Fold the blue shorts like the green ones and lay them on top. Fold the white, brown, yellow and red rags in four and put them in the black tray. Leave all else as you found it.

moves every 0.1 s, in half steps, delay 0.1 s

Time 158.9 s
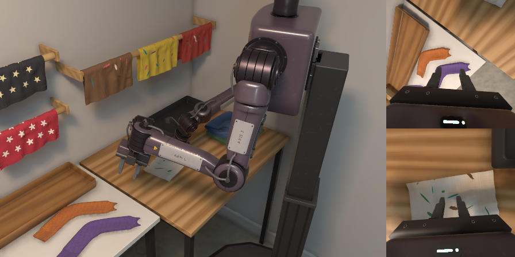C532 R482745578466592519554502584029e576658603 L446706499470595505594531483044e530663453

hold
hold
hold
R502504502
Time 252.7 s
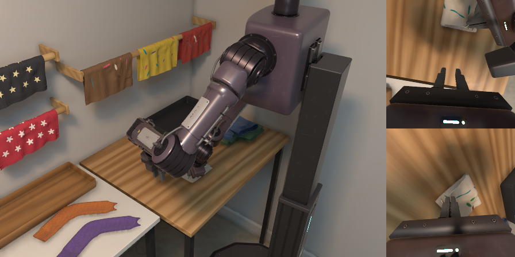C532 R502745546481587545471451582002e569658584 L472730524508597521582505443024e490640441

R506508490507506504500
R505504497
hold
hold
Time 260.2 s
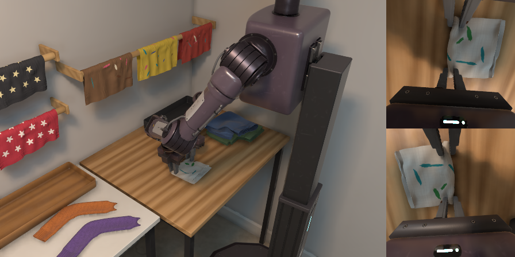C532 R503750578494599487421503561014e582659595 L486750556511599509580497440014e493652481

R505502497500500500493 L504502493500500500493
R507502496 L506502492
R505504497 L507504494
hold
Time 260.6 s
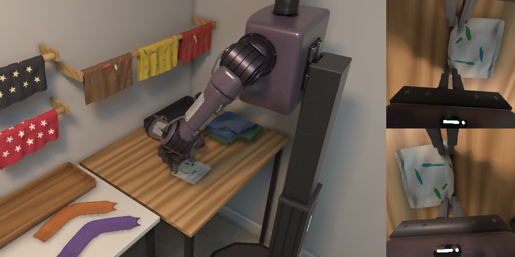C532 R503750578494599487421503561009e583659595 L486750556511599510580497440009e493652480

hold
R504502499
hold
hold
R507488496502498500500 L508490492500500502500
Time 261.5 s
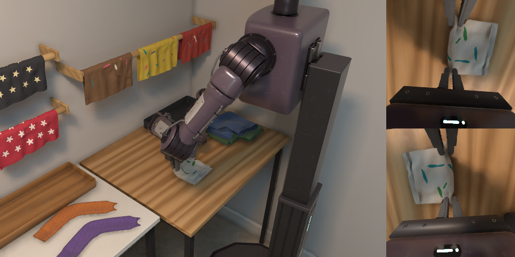C532 R505742577491599490420498559009e587660596 L488743554506599512580502440009e493652474

R502428501507496511500 L507428496509494510500
R501432504507494511500 L506430500507494511500
R501438506508494508500 L503434503506494509500
R497442511506494507500 L498442509504496507500
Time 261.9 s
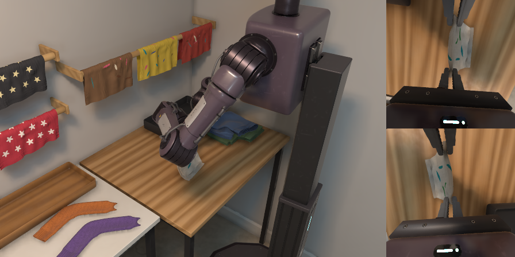C532 R505727577483598495418488556009e593659598 L490727554498598518582512444009e492651465

R490448517503494505500 L492448516503496505500
R479452530503494503500 L483452531503494505500
R471454540503494503500 L475456539503494505500
R465458550503494505500 L470458547501494504500
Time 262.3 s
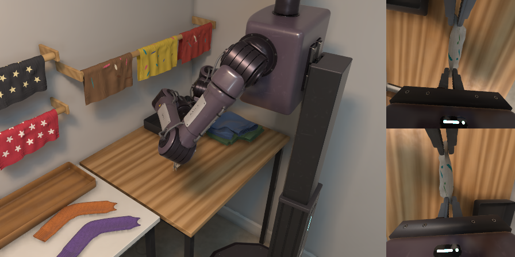C532 R502715583479598497416483551008e591659598 L487715559492597521584518448009e491651467

R460460553501494506500e460482530 L467458549501494504500
R462460553501494504500e459470549 L467460551503494505500
R464460552503496505500e464458561 L471462548503494505500
R467464549503494505500e470454561 L474464546501494506500
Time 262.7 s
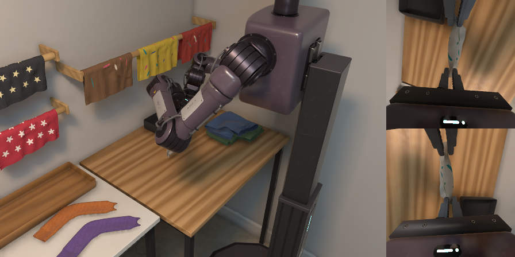C532 R493707595475597498414479547008e583655605 L479707570488597522585521452009e488649479

R469466549503492503500e471452557 L476466545501492506500
R469466549503492503500e472450552 L476466545503490503500
R469468549501490504500e477448547 L476468545503492503500
R472474546501492504500e479454538 L477474541503492503500
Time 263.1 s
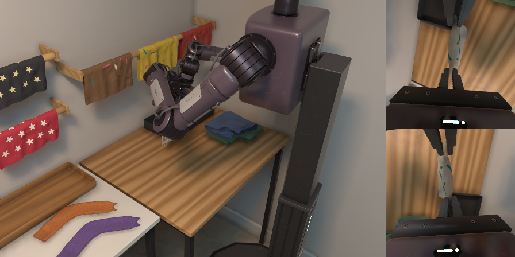C532 R485699606472596498413475542008e577645617 L473699581484596523587525458009e486646490

R475478539501494504500e481462530 L482478535501492504500
R482482529501494504500e484470520 L488482526501496504500
R488486519e488478511 L492486516502498501500
Re491488504 L496492507
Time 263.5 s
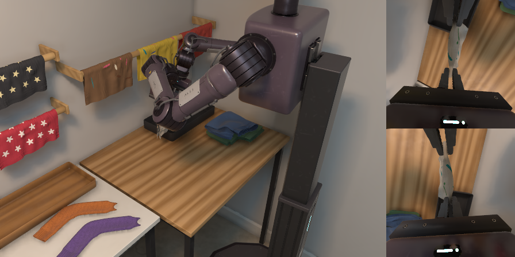C532 R480695615470595497411473537008e574636624 L469695589481595523588527462009e486642498

R500496498
hold
hold
hold
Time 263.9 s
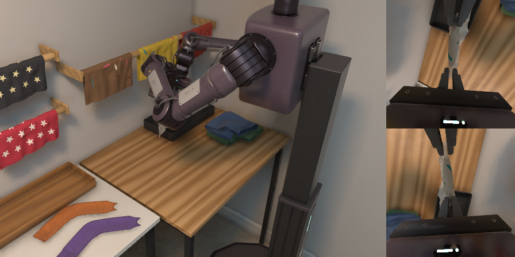C532 R480695615470595498411473537008e574635625 L469695589481595523589527463009e485642499

hold
R501500496 L503500495
hold
R501498496 L503498495
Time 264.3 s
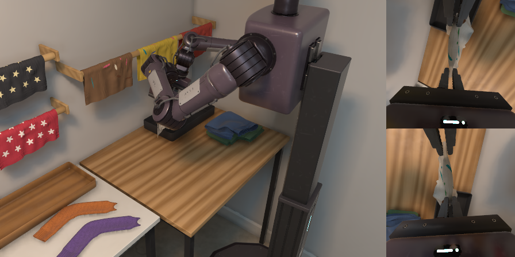C532 R479695615470595497411473537008e574635625 L469695589481595523589527463009e485642499

L503498495
hold
hold
hold
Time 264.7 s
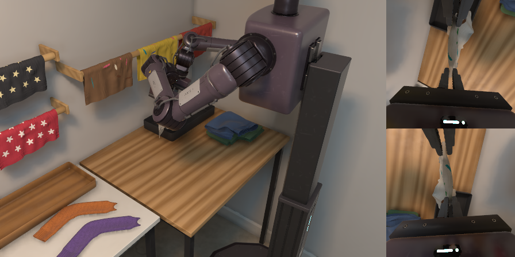C532 R479695615470595498411473537008e574635625 L469695589481595523589527463009e485642499

hold
hold
hold
hold
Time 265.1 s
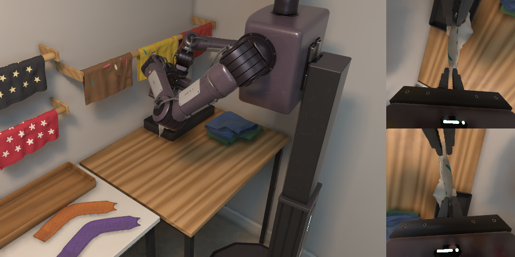C532 R479695615470595498411473537008e574635625 L469695589481595523589527463009e485642499

hold
hold
hold
hold
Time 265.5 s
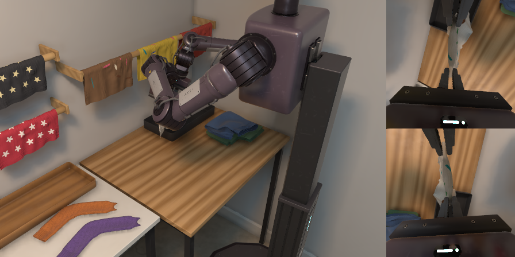C532 R479695615470595498411473537008e574635625 L469695589481595523589527463009e485642499

hold
hold
hold
hold
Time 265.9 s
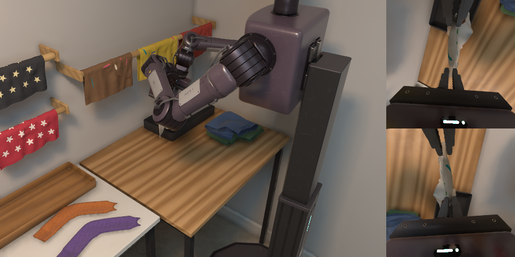C532 R479695615470595498411473537008e574635625 L469695589481595523589527463009e485642499

hold
R496498484502496500500e488492501 L498498484500496500500
R492498469502492500500e480486503 L496498468500492500500
R487498454500488500500e474492496 L494498452500488502500e489502472
R482500445500486500500 L494498442500486502500e465480459
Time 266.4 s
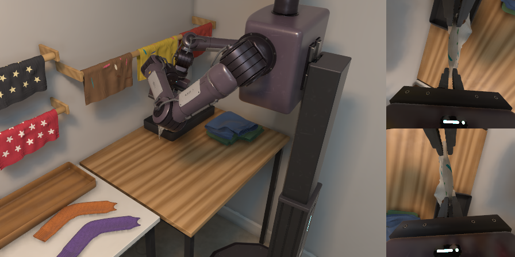C532 R478695612470595497410473534008e572633626 L469695586480595523590527465009e485643496

R481500441500486500500 L494500435500486500500e453466452
R481500441500486502500 L496502435500484500500e459466452
R483502440500484502500 L497504437500484500500e468472454
R486502442500484500500 L500502440500486498500e477478456
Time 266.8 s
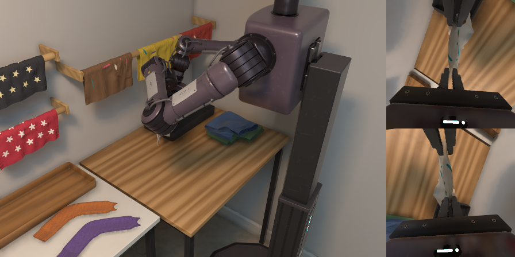C532 R474696600470595494407473525008e567634622 L467696573476595520593528476009e477638486

R486502442500484500500 L500502440500486498500e481478457
R487504439500484500500 L499504438500484500500e479472456
R486506434500484500500 L502504432500484500500e480468451
R484506428500484502500 L503506427498484500500e481464449
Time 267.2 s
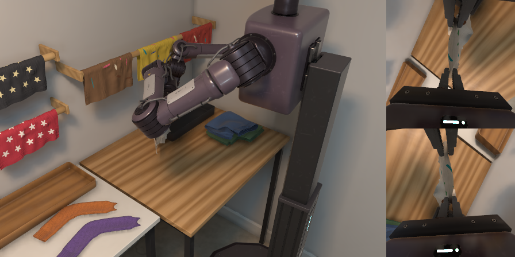C532 R470697587471595490405473513008e560635618 L466697560475595518595528487009e472632475

R484506426500484502500 L505508427500484500500e483460449
R486510427500484500500 L505510427500484500500e485460448
R488512433500484500500 L506514433500484500500e489462455
R492514442500484500500 L506516443500484500500e497474464
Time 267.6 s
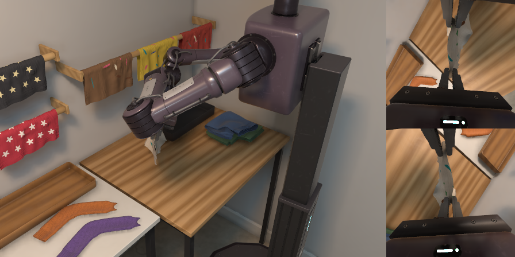C532 R466699571473595487404472501008e553636610 L467699543472595514596528499009e469624462

R496516458498484500500 L506516457498484500500
R498518474498484500500 L508518473498486499500
R505524495500488500500 L511524495500488500500
R511530512500492502500 L514530513500492500500
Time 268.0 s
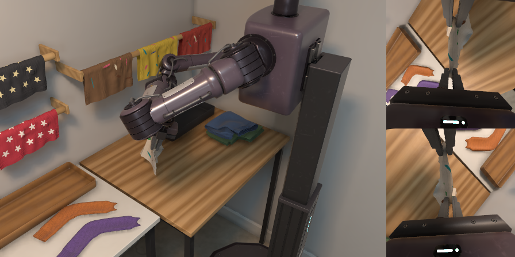C532 R464703561475595483404473489008e549636605 L467703533471595510596528510009e469621456

R519538528500494500500 L523538527500494500500
R524544537498494500500 L530544536500494500500
R526548539500494500500e528516512 L534546539500494500500
R527548534500494502500e527516508 L534546537500494502500
